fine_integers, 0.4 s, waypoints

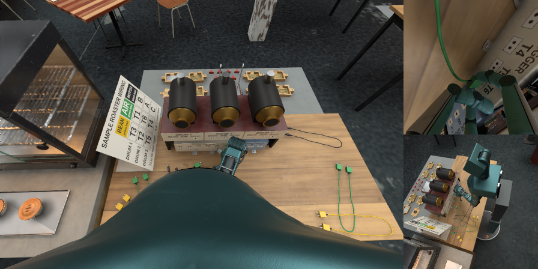R 434 -150 45, 55 -1 -83, 83 0 55, 31, tips 0 30 106, 18 11 151, -17 10 150. Base. Head -3 60. Camera 95 -3 852, 50 -2 -87, -5 -100 0
43424,-15024,4463,18900,18837,5593,3054,0,2958,10631,1832,1058,15058,-1729,998,15025,0,0,0,-496,10520

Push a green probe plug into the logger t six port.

44542,-15062,4550,18879,18829,5603,1536,0,2944,10619,328,213,14270,-256,171,14261,7,0,-1,-490,10520
